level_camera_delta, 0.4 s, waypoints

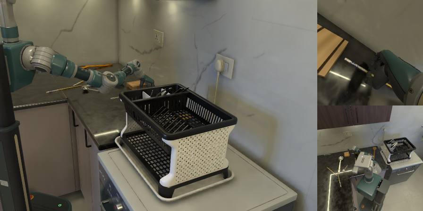R -47 744 1883, 0 100 1, 90 0 43, 9, tips 18 30 106, 18 64 107, 7 44 74, -10 40 66, -22 39 59. Base. Camera 761, 2 41 91, 100 -4 0

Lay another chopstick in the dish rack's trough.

R501499498500500500500t500499500i500500500m500500500r500500500l500500500 B500500500
